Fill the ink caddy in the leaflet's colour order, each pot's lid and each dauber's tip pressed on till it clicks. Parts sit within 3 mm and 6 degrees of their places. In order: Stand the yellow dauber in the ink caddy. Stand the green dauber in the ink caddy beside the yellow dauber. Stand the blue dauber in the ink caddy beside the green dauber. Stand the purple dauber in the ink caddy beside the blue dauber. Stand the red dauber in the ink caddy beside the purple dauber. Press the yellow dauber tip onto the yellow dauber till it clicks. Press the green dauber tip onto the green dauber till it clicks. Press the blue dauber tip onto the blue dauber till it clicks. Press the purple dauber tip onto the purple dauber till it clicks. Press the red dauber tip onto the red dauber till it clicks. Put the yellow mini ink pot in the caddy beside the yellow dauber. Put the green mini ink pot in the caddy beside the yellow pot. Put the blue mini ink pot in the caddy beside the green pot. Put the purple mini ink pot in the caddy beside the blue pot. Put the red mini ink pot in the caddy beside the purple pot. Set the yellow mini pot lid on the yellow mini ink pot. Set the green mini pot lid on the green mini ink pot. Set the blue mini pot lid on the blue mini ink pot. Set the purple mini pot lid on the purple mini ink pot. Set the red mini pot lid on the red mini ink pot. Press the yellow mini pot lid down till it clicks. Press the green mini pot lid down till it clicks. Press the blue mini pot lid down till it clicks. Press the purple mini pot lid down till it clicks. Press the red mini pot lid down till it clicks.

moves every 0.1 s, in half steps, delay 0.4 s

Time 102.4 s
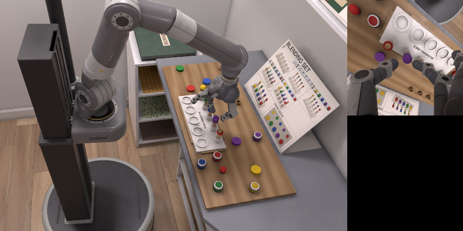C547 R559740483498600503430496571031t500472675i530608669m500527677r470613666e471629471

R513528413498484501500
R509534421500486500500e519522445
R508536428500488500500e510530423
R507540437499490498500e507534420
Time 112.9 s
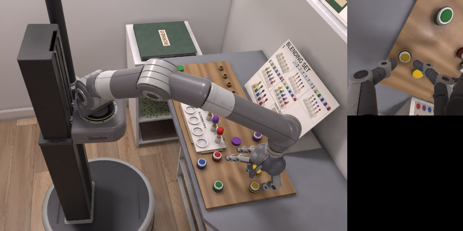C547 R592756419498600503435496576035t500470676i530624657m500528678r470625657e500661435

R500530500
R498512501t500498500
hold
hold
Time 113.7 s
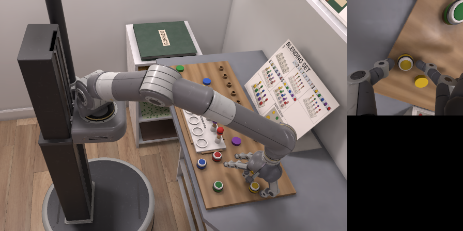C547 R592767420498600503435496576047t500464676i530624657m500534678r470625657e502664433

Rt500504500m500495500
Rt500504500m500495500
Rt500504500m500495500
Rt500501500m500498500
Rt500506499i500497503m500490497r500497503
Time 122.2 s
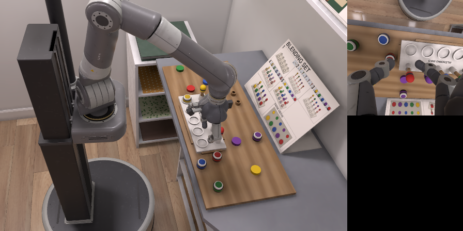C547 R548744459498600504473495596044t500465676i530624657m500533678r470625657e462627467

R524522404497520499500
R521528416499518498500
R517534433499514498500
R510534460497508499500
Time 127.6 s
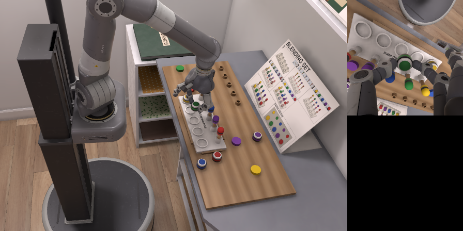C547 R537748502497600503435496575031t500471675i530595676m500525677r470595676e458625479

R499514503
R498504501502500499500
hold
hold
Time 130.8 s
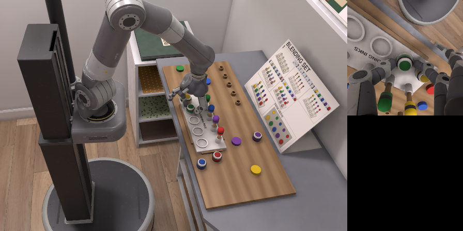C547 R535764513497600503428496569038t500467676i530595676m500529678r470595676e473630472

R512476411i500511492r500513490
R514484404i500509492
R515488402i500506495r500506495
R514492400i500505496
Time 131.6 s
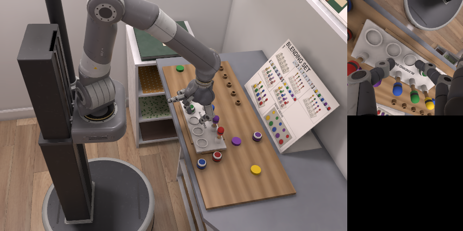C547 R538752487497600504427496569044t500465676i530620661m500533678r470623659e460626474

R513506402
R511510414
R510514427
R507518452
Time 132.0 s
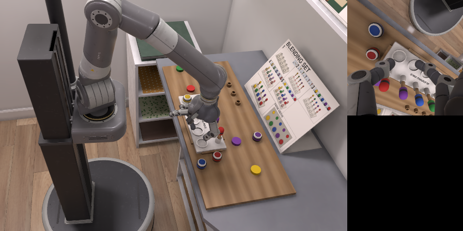C547 R541751465497600504427495569044t500465676i530625657m500533678r470625657e461627466

R505518479
R500512494
hold
hold
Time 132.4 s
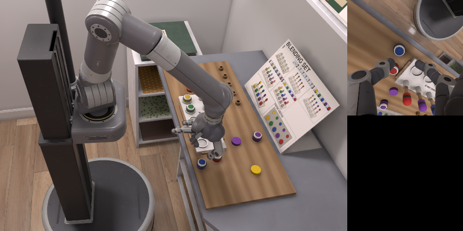C547 R544753446497600504428495569044t500465676i530625657m500533678r470625657e464630456

hold
R501530502t500498500m500502500
R501556502
R502552499
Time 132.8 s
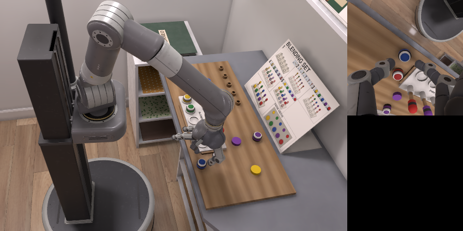C547 R544756443497600503428496569044t500465676i530625657m500533678r470625657e465632454

R500530500
R498514501
R500504500
hold
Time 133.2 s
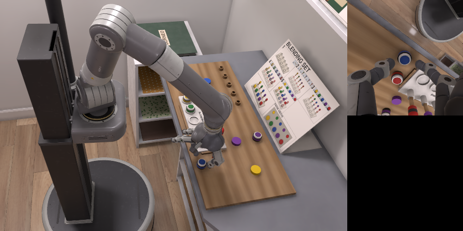C547 R544762443497600503428495569046t500464676i530625657m500534678r470625657e468634451

hold
R500502500t500504500m500495500
R500504500t500505500
R500504500m500495500
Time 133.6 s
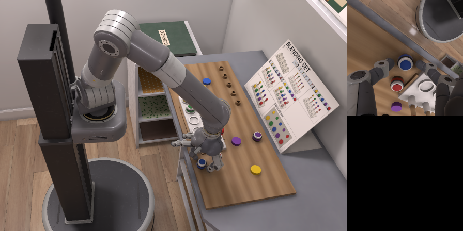C547 R544767443497600503428496569047t500464676i530625657m500535678r470625657e470635449

Rt500505500m500495500
Rt500504500m500495500
Rt500504500m500495500
Rt500502500i500499501m500495499
Rt500508498i500495505m500486496r500497503
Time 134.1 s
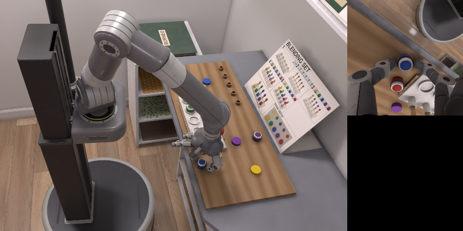C547 R544767443497600503428496569039t500467676i530625657m500530678r470625657e471635448

Rt500514495i500493506m500477491r500493506
R500498500t500516494i500493506m500475490r500491508
R500488500t500518494i500492506m500475490r500492507
R500476504i500492506m500475491r500492506
R497466519t500517495i500492506r500492506
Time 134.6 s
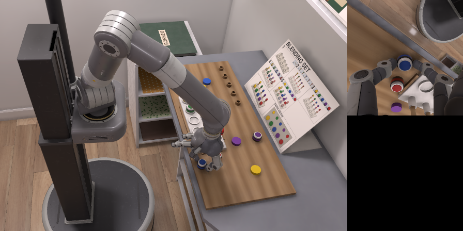C547 R544767443497600503428496569033t500470676i530623659m500526678r470623658e471635448

R494460539i500492505
R492462568i500492505r500495503
R491466592i500493504r500498502
R489474603i500492504
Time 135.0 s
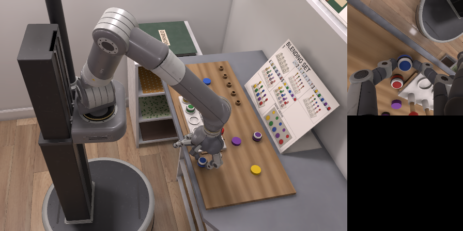C547 R544764444497600503428496569031t500471675i530613666m500526678r470613667e469634450

R488482606r500497502
R487490604i500494503r500496503
R489494603i500494503
R489500601r500499500
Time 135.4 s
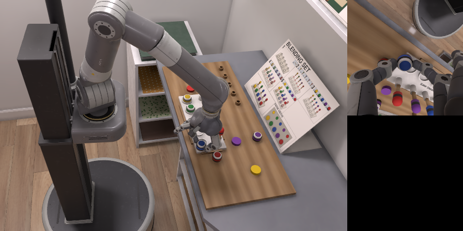C547 R543756460497600503428496569031t500471675i530605672m500526678r470607670e465629460

R490504594r500503498e508500510
R493512574
R495520547
R497518525
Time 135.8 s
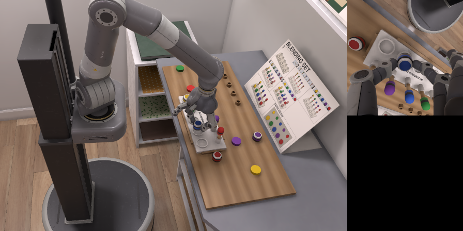C547 R540754483497600502428496569031t500471675i530597675m500526678r470605672e462627471

R500512506
hold
R500502500
hold
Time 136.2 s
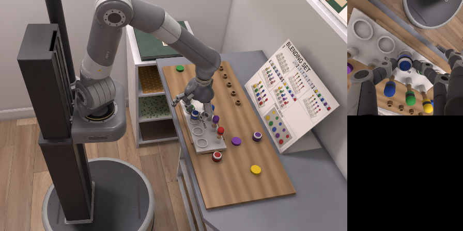C547 R538757497497600502428496569031t500471675i530595676m500526678r470605672e465627472

R500500500
hold
R500504500
R501508502
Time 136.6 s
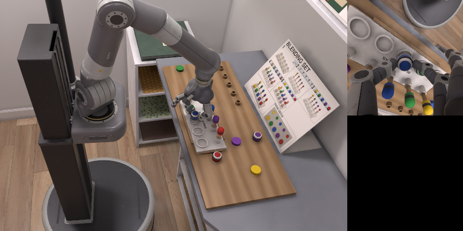C547 R538758498497600503428496569031t500471675i530595676m500526678r470606672e467628471

R500510500
R500510500
R500508500
R500508500
R499510498
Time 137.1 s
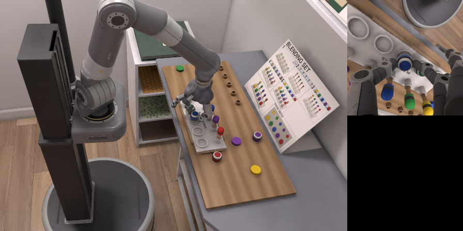C547 R538759498497600503428496569031t500471675i530595676m500526678r470606672e468628470

R499510498
R500508500
R501508502
R500510500
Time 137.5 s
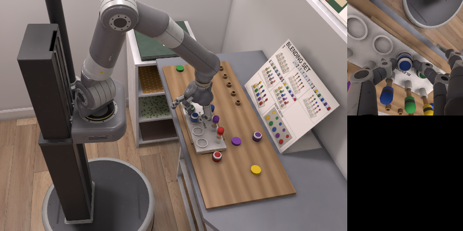C547 R538761498497600503428496569031t500471675i530595676m500526678r470606672e469629469

R500508500
R500504500
hold
hold
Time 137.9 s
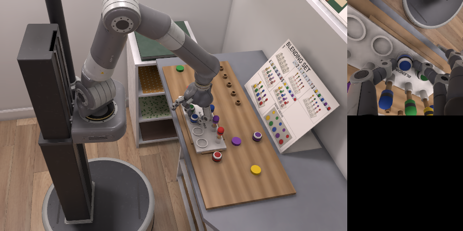C547 R538763498497600503428496569031t500471675i530595676m500526678r470606672e471629468

Rt500508498m500487496r500501499
R500500500t500499500m500499500r500501500
Rt500498500m500501500
Rt500497500m500502500r500502499
Rt500497500m500503500
R499498498t500496500i500508496m500505500r500506496
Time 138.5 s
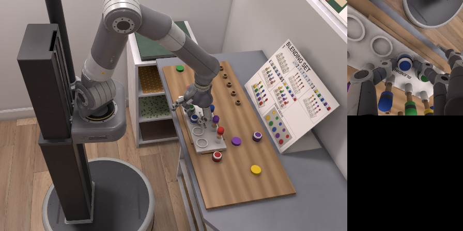C547 R539764498497600503428496569032t500471675i530595676m500526678r470605673e472630468

R499484498i500517491r500511492
R500468500i500523486r500509493
R499446503i500519487r500510493
R503430501r500510492
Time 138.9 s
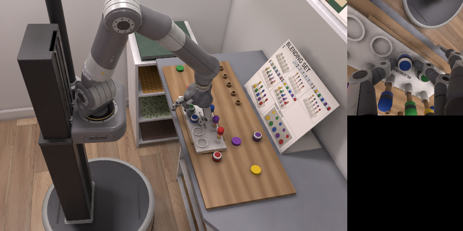C547 R539764498497600503428496569038t500468676i530595676m500529678r470606671e472630468

R519420494i500508493
R541418488r500506495
R566438482i500504497
R585462477
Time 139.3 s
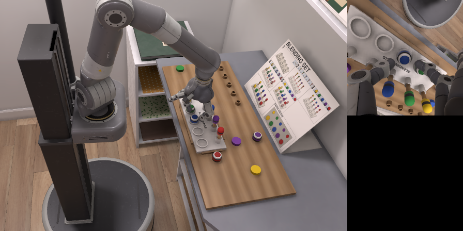C547 R538755498497600503428496569044t500465676i530618663m500533678r470617663e466627472

R599484474i500501499
R602500475
R600510475
R597516474
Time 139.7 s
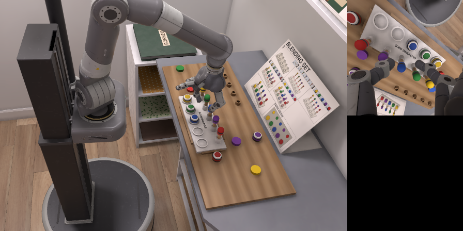C547 R549740495497600503428496569045t500465676i530624657m500533678r470624657e463626474

R597524474
R596528475
R594534476
R590538477e575566489
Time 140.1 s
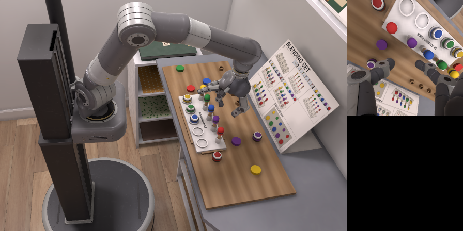C547 R571740489496600503428495569045t500465676i530624657m500533678r470625657e482635462

R580542479
R564542483
R539536491
R520528496
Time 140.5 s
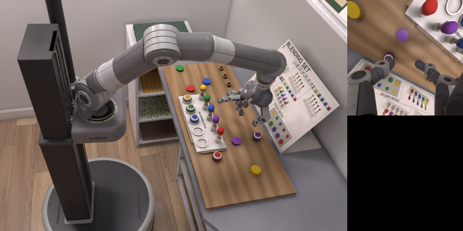C547 R592746484496600503428495569045t500465676i530624657m500533678r470625657e500648458

R508514499
R502504499
hold
hold
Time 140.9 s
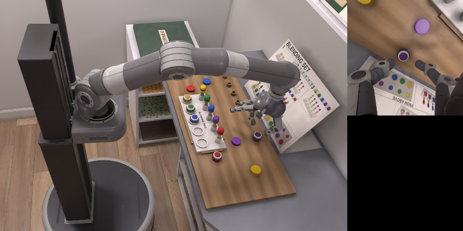C547 R604755481496600503428495569045t500465676i530624657m500533678r470625657e513660457

R500530500t500498500m500502500
R498556501
R500554500
R500530500
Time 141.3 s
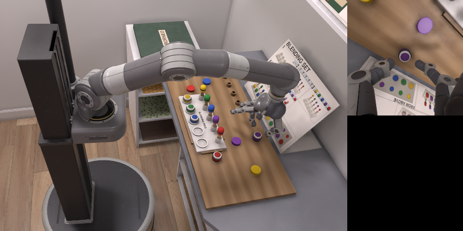C547 R604756481497600503428496569045t500465676i530624657m500533678r470625657e513661457

R498512501
hold
R500500500
hold
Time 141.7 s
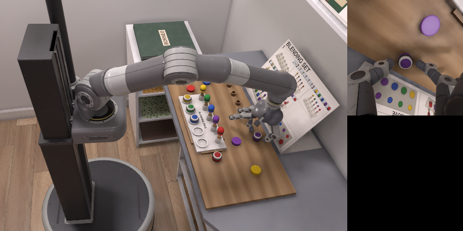C547 R604766481497600503428496569048t500463676i530624657m500535678r470625657e515664456

Rt500504500m500495500
R500502500t500505500
R500504500m500495500
R500504500t500505500m500495500
Rt500505500m500495500
Rm500495500
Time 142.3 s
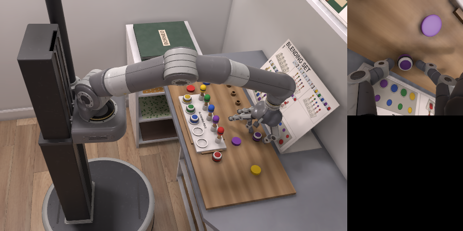C547 R604766481497600503428496569045t500464676i530624657m500533678r470625657e516665456

Rt500500501m500499499
Rt500505499i500497503m500490497r500498501
Rt500512496i500493506m500481493r500495504
Rt500517494i500493506m500475491r500492507
R500498500i500492506r500492506
